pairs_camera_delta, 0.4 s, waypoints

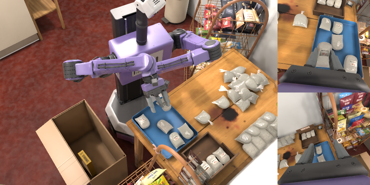R 98 64 1236, 33 92 21, -90 38 -24, 63. L 144 58 1531, 40 84 37, -78 52 -34, 38. Base. Camera 2178, 1 -53 -85

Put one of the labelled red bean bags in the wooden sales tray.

R: position x=+0 y=+0 z=+0 | L: position x=+45 y=+78 z=-50 rotation rx=-1.2 ry=+0.8 rz=-0.6 grip=-2
